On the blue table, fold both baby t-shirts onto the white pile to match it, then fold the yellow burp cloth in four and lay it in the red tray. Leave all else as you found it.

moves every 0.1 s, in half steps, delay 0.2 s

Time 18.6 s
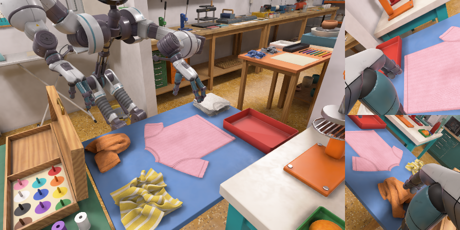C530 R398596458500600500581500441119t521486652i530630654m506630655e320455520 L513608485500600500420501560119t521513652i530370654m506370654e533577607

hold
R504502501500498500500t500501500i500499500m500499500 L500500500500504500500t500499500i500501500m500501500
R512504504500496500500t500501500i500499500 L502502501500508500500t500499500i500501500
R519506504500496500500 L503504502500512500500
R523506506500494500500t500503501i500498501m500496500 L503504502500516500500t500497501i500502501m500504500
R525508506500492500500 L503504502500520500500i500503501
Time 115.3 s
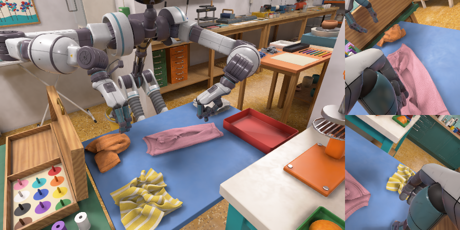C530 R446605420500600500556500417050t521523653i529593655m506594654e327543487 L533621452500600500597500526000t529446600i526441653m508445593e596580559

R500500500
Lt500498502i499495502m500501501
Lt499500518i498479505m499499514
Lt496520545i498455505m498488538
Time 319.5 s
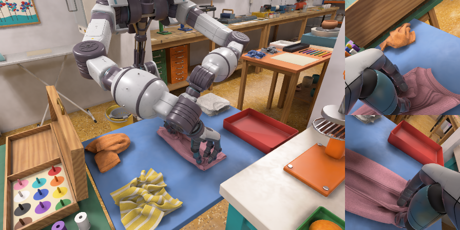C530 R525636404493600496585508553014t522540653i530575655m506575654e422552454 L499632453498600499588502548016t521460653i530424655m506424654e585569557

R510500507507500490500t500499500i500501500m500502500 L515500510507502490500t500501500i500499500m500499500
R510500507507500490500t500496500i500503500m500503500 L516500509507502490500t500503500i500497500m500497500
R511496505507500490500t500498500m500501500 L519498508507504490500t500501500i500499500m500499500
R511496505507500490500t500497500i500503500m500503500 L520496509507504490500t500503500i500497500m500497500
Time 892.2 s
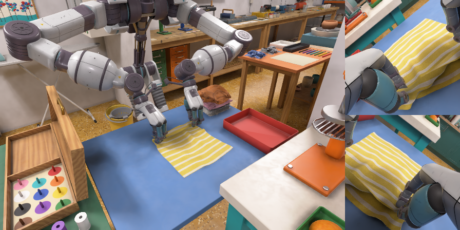C530 R480639443501600499563499422000t522553651i531569654m506567653e357535465 L520636470501600499457501590000t524447651i529429655m506435652e594570571

R500502500495500497500t501490502i500504500 L497500500496500499500t498510501
R500502500495502497500t500492501m500503500 L497500500496500499500t499505500i500497500
R499502502495502497500t500493501i500503500m500502500 L498502503497500498500m500498500
R498502503497500498500t500493500i500503500m500503499 L497500505495500497500t500501500i500497500m500498500
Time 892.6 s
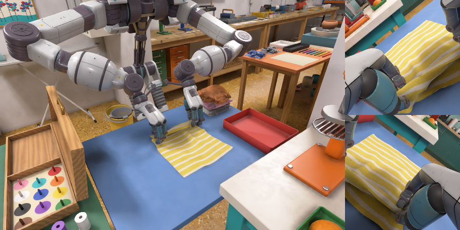C530 R480639442503600496562495422008t522543653i530572654m506573655e356535466 L519636470502600497457504590010t521458653i530428655m506427655e594571572

R497504505496500499500t500493500i500503500m500503500 L495502507495500497500t500502500i500497500m500497500
R495504507494500498500i500503500m500503500 L494502508495500497500t500503500i500497500m500497500
R493502510495500497500t500493500i500503500m500503500 L493500510495500497500t500504500i500497500m500496500
R493502510495500497500t500492501i500504500m500504500 L490500510495500497500
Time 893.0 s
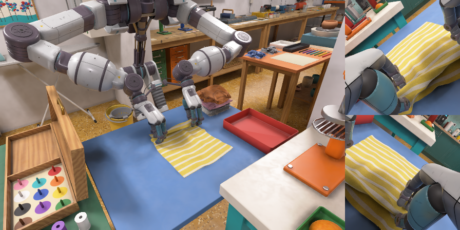C530 R480639443504600494562492422016t522539653i530575654m506575654e355536466 L519636471504600494457507590014t521459653i530425655m505425655e594572573

R493504510495500497500t500492501i500504500m500504500 L490500510495500497500t500504500i500496500m500496500
R493504510495500497500t500492501i500504500m500504500 L492502511m500498500
R492504511495500497500t500491501i500503500m500504500 L492502511497500498500t500504500i500495500m500496500
R492504511495500497500t500490501i500504500m500504500 L491502513495500497500i500498500m500498500
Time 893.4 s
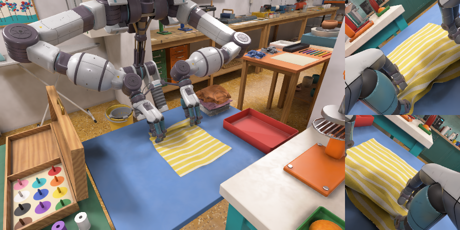C530 R479638444507599490562488422024t521535653i530580654m506580654e353537468 L517636473506599490457512590021t521463653i530422654m505421655e593574574

R492504511495500497500t501490501m500503500 L491502513495500497500t501504500i500496500m500495500
R491506513t501490501i500503500m500503500 L491502513497500498500i500498500m500498500
R492506511497500498500i500502500 L491504513498500499500t501506501i500496500m500497500
R492508511 L492504511498500499500t500506501i500498500
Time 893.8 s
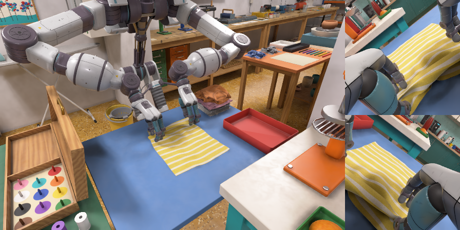C530 R477638447509599486561483423034t521530653i530584654m506585654e350538469 L515636476509599486457516589029t521466653i530417654m505416655e593576575

R492508511 L492504511t500507501
R492506511 L492506511t500507501
R492506511 L492506511
R492508511t500494501 L492506511t501507501
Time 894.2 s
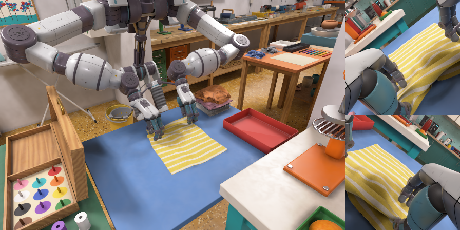C530 R476638449510598485561482423037t521528653i530586654m506586654e348539471 L514636478509599485458517589033t521468653i530414655m505414655e593577576

R492506511t500495501 L492504511t501507501
R493506510t500495501 L492506511t501507501
R493506510 L494506513
R493506510t500496501 L494506513t500506501
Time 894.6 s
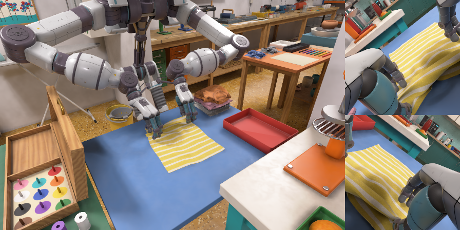C530 R474638451510598485561482423038t521528653i530586654m506586654e347539472 L512636481509599486458517589036t522470653i530414655m505414655e592578576

R493506510t500496501 L493506510
R493506507 L493504510
R493506507t500496501 L493504510
R495506507t500496501 L495506507
